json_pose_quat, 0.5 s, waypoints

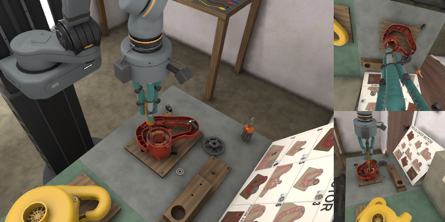R 520 38 206, -2 1 -100, -78 62 2, 18. Camera 825 -267 670, -43 53 -73, 77 64 2
{"arm": {"position": [0.520, 0.038, 0.206], "rotation": [0.006, 0.434, -0.901, -0.010], "gripper": 0.018}}

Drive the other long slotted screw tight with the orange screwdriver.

{"arm": {"position": [0.521, 0.038, 0.205], "rotation": [0.006, -0.100, -0.995, -0.010], "gripper": 0.010}}
